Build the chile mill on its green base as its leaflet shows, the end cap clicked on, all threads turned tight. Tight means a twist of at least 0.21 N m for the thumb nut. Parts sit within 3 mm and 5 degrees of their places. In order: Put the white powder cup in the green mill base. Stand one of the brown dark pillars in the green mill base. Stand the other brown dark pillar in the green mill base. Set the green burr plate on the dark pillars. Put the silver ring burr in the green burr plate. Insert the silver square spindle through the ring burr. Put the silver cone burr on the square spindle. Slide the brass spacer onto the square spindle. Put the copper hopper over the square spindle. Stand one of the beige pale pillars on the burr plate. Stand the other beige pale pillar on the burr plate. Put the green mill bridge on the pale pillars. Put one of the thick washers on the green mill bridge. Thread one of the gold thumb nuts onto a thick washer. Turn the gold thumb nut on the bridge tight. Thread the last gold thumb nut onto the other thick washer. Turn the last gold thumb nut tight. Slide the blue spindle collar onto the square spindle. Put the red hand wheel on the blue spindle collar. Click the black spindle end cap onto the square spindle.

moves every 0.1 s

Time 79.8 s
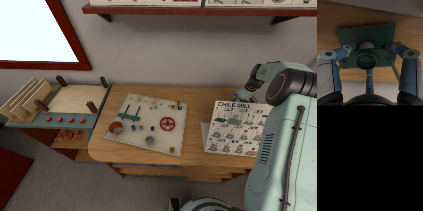C551 R624654379500600499412500547078t500453647i544524646m460521646e588554309

Ri474509496m524486493
Ri474508496
Ri473507496m524487493
Rm524488493
hold
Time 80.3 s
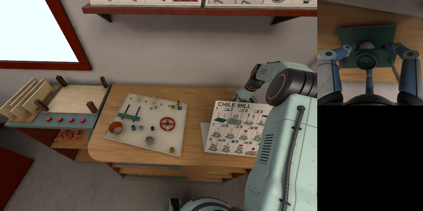C551 R624654379500600499412500548079t500453647i542526647m459521646e588554309

Rt500494500i478509497m520492496
Rt500490500i483511497m516495497
Ri484511498m515496498
Ri485510498m514497499
Rt500499500i487509498m513497499
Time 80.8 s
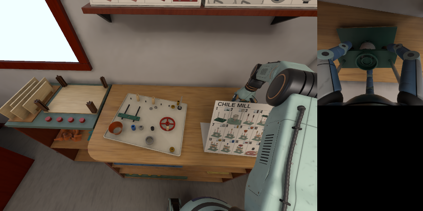C551 R625654378500600499412500548088t500444647i542530647m458523647e588554309

Ri488509498m511498499
Ri489509498m510498499
Ri490509498m509499499
Rm508500499
Ri493506499m507500500
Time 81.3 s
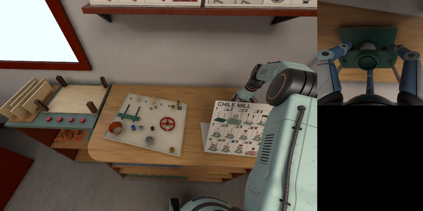C551 R625654378500600499413500549090t500444647i542533647m457525646e588554309

Ri494504499m506501500
Ri496504499m505501500
Ri497503499m503501500
Ri498503500m502500500
Ri499502500m501500500
Ri500502500m499500500
Ri501501500m498501500
Ri502500500m497501500
Ri502500500m496501500
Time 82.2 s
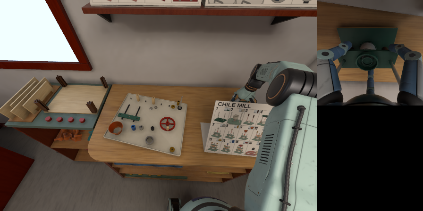C551 R624654379500600499413500549093t500444647i544533646m455528647e588554309

Ri503499500m496501500
R500499500i504497500m496500500
R500492500i504496500
R500483500
R500471500
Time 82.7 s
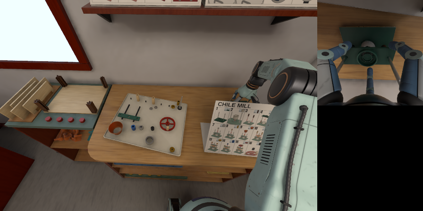C551 R624651379500600499413500549096t500444647i548529647m451528647e588552308

R500462500
R500459500
R500461499
R500469500
R500480500
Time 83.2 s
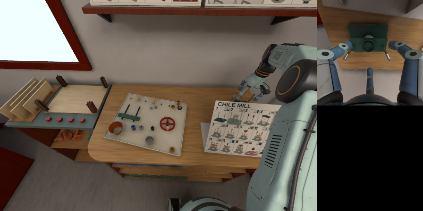C551 R624630379500600499413500549096t500444647i548528646m451528647e586545304

R500491500
R501497500
hold
hold
R491496501t500506500i495497500m505498500
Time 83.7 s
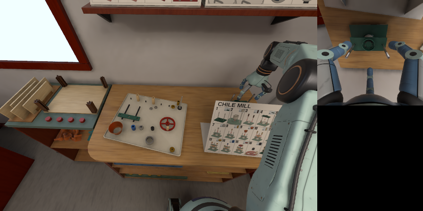C551 R624628379500600499413500549096t500444647i548528646m451528647e586545304

R480492501500501500500t500512500i490494500m510495500
R465492502i490494500m510494500
R453495502500502500500t500511500i490494500m510494500
R444497503500503500500t500501500i497498500m503498500
R441499504500503500500t500509499i488493498m512493498
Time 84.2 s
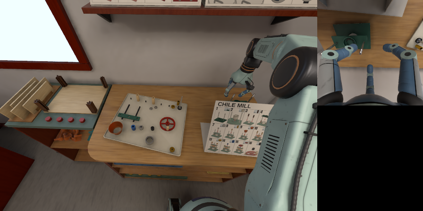C551 R601625380500600499415501553069t500457647i537521647m463521647e575537302

R440500504500503500500t500503499i497498499m504498499
R441500503500503501500t500512498i487492497m513492497
R440501501500502501500t500500501i501500501m500500501
R441503499500502501500t500499501i502501501m498502501
R441505496500503501500i505503502
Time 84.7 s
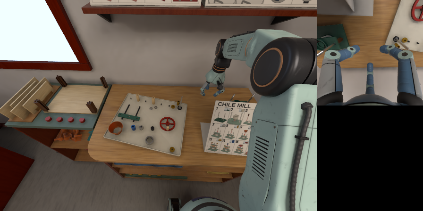C551 R568626381500600500418500557056t500463647i531518646m469518646e561532300

R441507492500503501500
R442509488500503500500
R443511484500503500500m499500500
R446514479500503501500
R448516476500503501500
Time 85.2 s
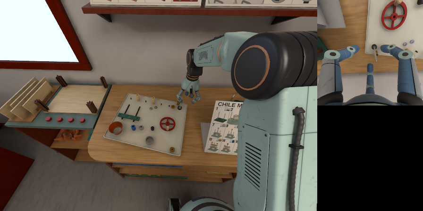C551 R540631373501600500421501561059t500462647i532519647m467519646e548528296

R451519472500503501500
R453521469500502501500
R456522466500502501500
R459523464500503501500
R460524462500503501500
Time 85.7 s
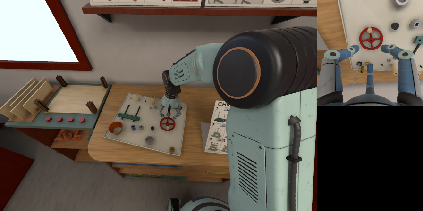C551 R513644353500600500425500566059t500462647i532519647m467519646e537525291

R461524462
R461524462499502500500
R462524463499503500500
R464523464500503501500
R468521467
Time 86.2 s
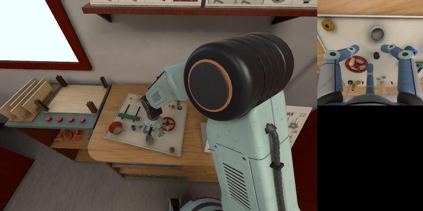C551 R492657333501600501428500569059t500462647i532519647m467519646e525526288

R476516476500501501500
R484511485
R493506493
R498502497
hold
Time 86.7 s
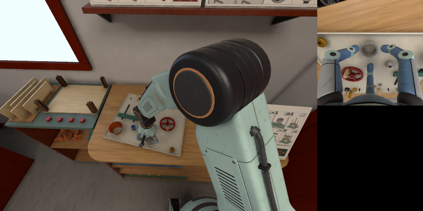C551 R486661327500600500428500570059t500462647i532519647m467519646e520528288

hold
R501507501499501500500
R501514502
R501516501
R501513500
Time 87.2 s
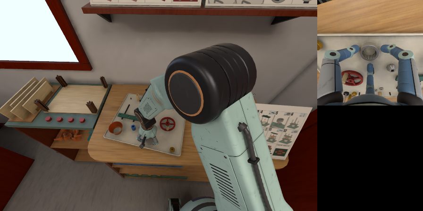C551 R487667327500600499429500570059t500462647i532519647m467519646e518531290

R501508500
hold
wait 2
Rt500510500i495497500m509495500
hold
Rt500505500m504498500
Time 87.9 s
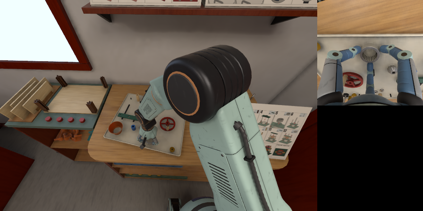C551 R487668327500600500429500570048t500469647i529517647m473516647e518532292

Rt500499500i495497500m503498500
R499500500t500503499i497498499m503498499
Rt500509498i490495497m509494497
Rt500514496i485491494m515492494
Rt500515495i483490493m517491493
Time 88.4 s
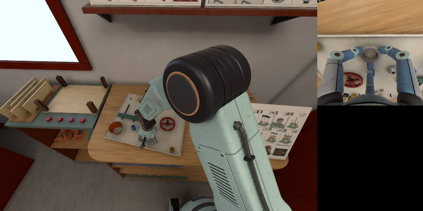C551 R486668327500600500429500570043t500471647i526516647m475514646e518532292

hold
Rt500513495
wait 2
R502495501
R505487504
R512478511500499500500
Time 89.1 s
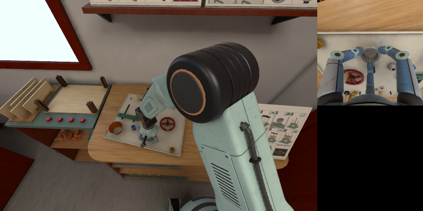C551 R488664329500600500429500570042t500472646i526516647m476514646e519530291

R522471520500498500500
R530467528500498500500
R534466532500497500500
R535466533500497499500
R536467533501497499500
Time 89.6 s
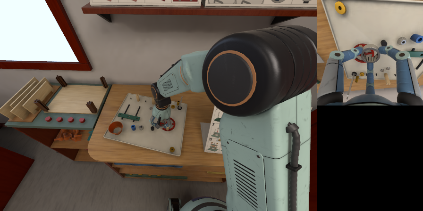C551 R505646345500600500425500566042t500472646i526516647m476514646e532524288

R537468532501497499500
R539469531500497499500
R541471531500497500500
R544473529500497500500
R548477525500497499500
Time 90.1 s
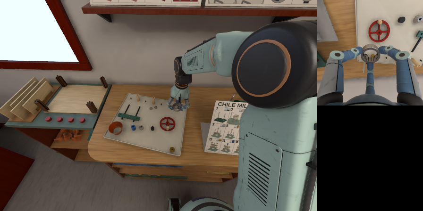C551 R528630361499600500421500562042t500472646i526516647m476514646e543522288

R550480523501497499500
R551483521501496499500
R554486519500496499500
R555489516500497499500
R557491514500497499500
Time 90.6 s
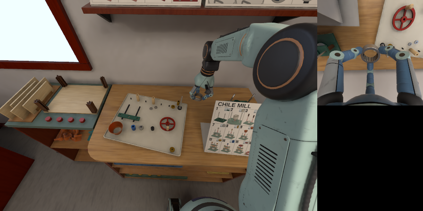C551 R557623372500600500417500556042t500472646i526516647m476514646e553524292

R557494512500496499500m517492493
R557496511501496499500
R557498509501497499500
R558499508500497499500
R558500507500496500500
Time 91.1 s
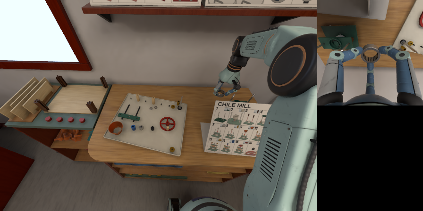C551 R589621377500600500414500550042t500472646i526516647m476515646e566529297

R559499507500496500500
R557500507500497499500
R556502507500497499500
R553508507501497499500
R547516506501497499500
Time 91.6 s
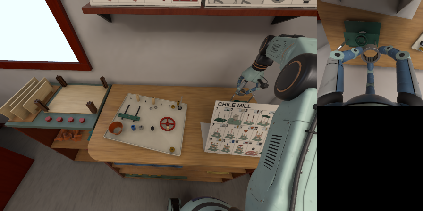C551 R619624381500600500411500545042t500472646i526516647m476515646e581541303

R535526504
R518536503
R505535502
R500528501
R500517500
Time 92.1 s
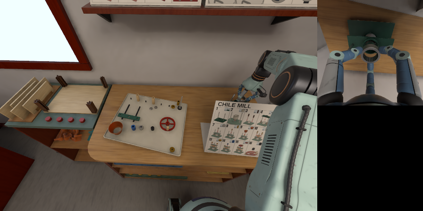C551 R626639382500600500410500544042t500472646i526516647m476515646e588551307

hold
R500501500
hold
R499500500
R499503500
R500510502499499501500
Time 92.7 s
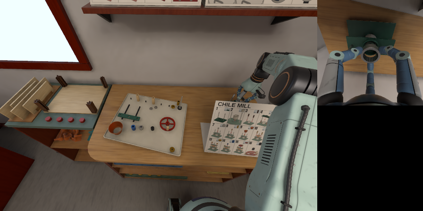C551 R626642382501600501410500544042t500472646i526516647m476515646e588552308

R500514503
R500513502500500501500
R500510500
R500508499
R500505500
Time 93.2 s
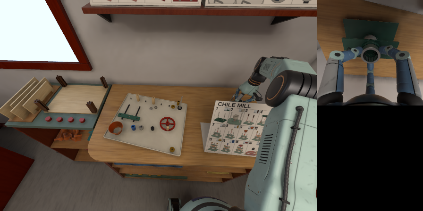C551 R626648383499600500410499543042t500471646i526516646m477515646e589556310

R500504500
hold
hold
R500502499
R500500499
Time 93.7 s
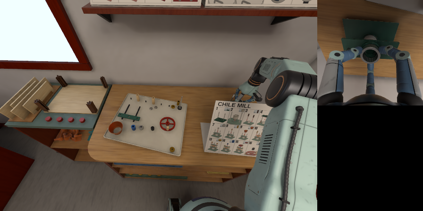C551 R626648383499600501410499543042t500471646i526515646m477515645e589556310

R500500499498500499500
R500499501497500498500
R499500501496500497500
R499501501496500496500
R499501501497500497500m515491493
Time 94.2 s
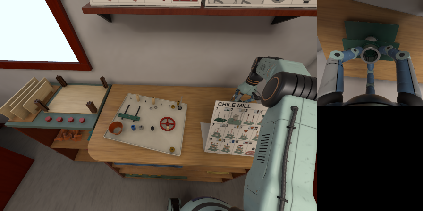C551 R626648382503600495410505543042t500471646i526516646m477515646e588558311

R500500501498500499500
R500500500
hold
hold
Rt500507498i492495497m508495497
Rt500501500i499500500m501500500
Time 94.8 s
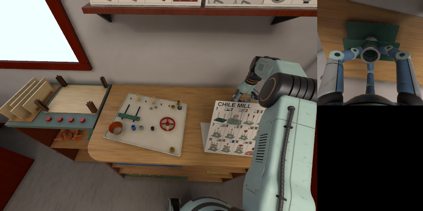C551 R626648383504600493410506543042t500471646i526516646m476515646e588559312

Rt500498500i502501500m498501500
Rt500496500i503502500m497502500
Rt500494500i505502500m494503500
hold
Ri502501500
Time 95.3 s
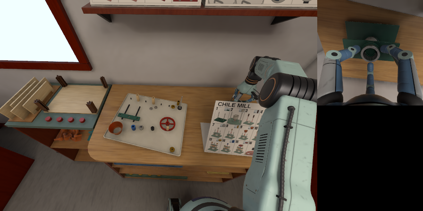C551 R626648383504600493410507543055t500464647i531518647m470518646e588559312

hold
R500498500m499500501
R500493500
R500492500m499500500
hold
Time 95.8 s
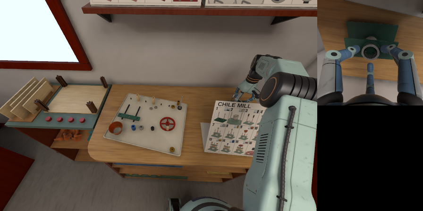C551 R626646383504600493410507543057t500464647i531519647m469519647e588559312

R500499500
hold
hold
R500490500t500513500i490494500m510494500
R500478500
R499466499t500513500i490494500m510494500
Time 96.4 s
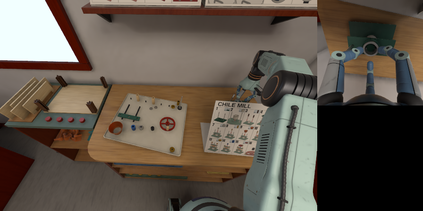C551 R626639383504600493410507543037t500475647i524514647m476514647e587557311

R496461499500501500500i495497500m504497500
R480465498500508499500t500504500i495497500m504497500
R460475496501517499500i499499500m501499500
R446488496502522500500t500505498i494496498m506497498
R441499495502524500500t500500499i498499500m503499500
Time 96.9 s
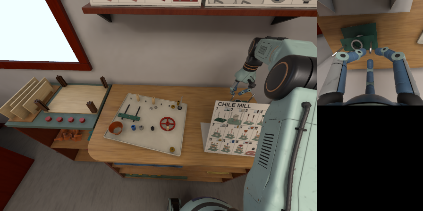C551 R608626381504600495424506565023t500482646i517510646m482510646e578543306

R440506495502525500500t500499500
R440507495502525500500m500500501
R440506495502525501500
R440506495502526501500
R441507496502526501500
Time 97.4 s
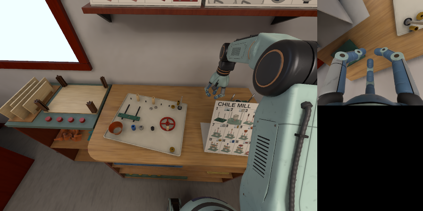C551 R575630378502600497463504593024t500480647i517510647m483510647e563533301

R440507498502526501500
R441507501502526501500
R441507505501526501500
R448507514501525502500
R456506521502523502500
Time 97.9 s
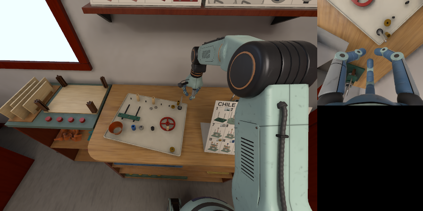C551 R544633382501600499510501599024t500480647i517510647m483510647e550534303

R469506521501518501500
R482504517501511501500
R493502509501505501500
R498501503
R500500500
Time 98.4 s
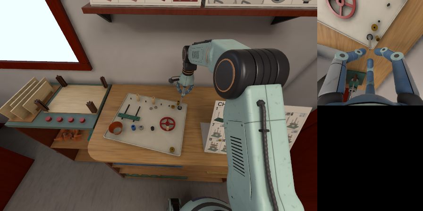C551 R537635388500600500525500597024t500480647i517510647m483510647e546540308

R500500500500500500500
hold
R500502500
R499508499500501500500
R498515498500503500500
R498521499
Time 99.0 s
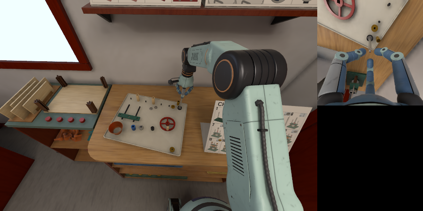C551 R537638388500600500527500596024t500480647i517510647m483510647e546541308

R499524500
R500524500
R500524500
R500524500
R500523500
